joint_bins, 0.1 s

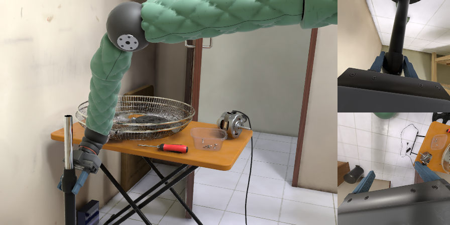R joints 105 31 -84 112 -73 98 -97, 642 4 1150, 0 0 -100, 0 100 0, 110. L joints 63 74 -114 66 75 -82 153, 423 943 548, -65 38 -66, -50 -86 0, 47. Torso joints 608. Camera -742 747 1093, 97 -9 -25, -8 -100 4

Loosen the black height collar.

128 128 128 128 128 128 128 255 126 125 131 120 138 123 131 99 128
